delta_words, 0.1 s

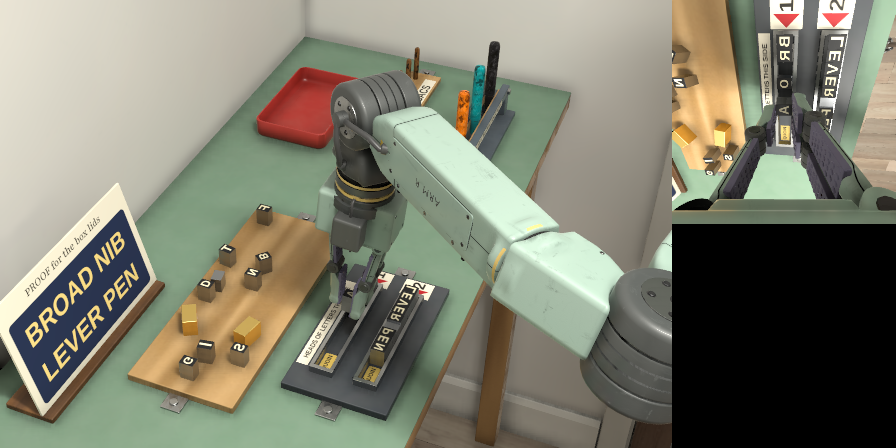R 23 815 912, -8 100 3, 92 9 -38, 16. Base. Camera 1685, 1 62 79, 100 -1 0

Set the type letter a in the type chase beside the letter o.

R right 1 down 12 away 2 tipaway 0 close 3
